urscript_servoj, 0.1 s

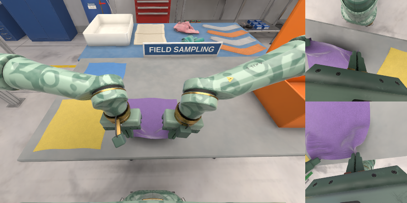R joints 114 29 -118 131 -110 65 82, 334 -69 55, -5 18 -98, -2 -98 -18, 2. L joints 101 32 -104 129 -120 87 70, 338 83 56, -5 -9 -99, 1 100 -9, 2. Torso joints 289. Base. Head 0 52. Camera 161 0 468, 62 0 -78, 0 -100 0
servoj([1.9952, 0.5077, -2.0591, 2.2862, -1.9192, 1.1309, 1.4374]) # right
rq_move(250) # right
servoj([1.7711, 0.5647, -1.8132, 2.2584, -2.0914, 1.5264, 1.2288]) # left
rq_move(250) # left
set_torso([0.289])
set_base([0.000, 0.000, 0.0000])
set_head([-0.0004, 0.8996])

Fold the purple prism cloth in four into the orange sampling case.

servoj([2.0340, 0.5035, -2.0191, 2.1847, -1.7436, 1.1978, 1.2497]) # right
rq_move(255) # right
servoj([1.8033, 0.5843, -1.7655, 2.1725, -1.9597, 1.5458, 1.0858]) # left
rq_move(243) # left
set_base([0.000, 0.000, 0.0001])
